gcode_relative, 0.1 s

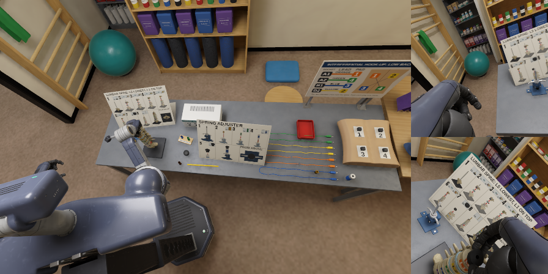R 521 -77 280, 0 0 -100, 100 -1 0, 20, tips 14 29 124, 23 64 125, 6 63 125, -10 41 57, -21 40 52. L 423 333 344, 17 -26 -95, -98 0 -17, 30, tips 15 -16 124, 15 -78 125, 7 -43 74, -10 -40 66, -21 -39 59. Base. Camera -120 -440 1305, 42 0 -91, -30 -94 -14

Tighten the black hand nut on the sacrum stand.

T1 G91 G1 X-0.4 Y0.0 Z0.9 A0.3 B0.1 C-11.6 S5.6
T2 G91 G1 X-0.3 Y0.3 Z0.0 A0.0 B0.0 C0.0 S30.3
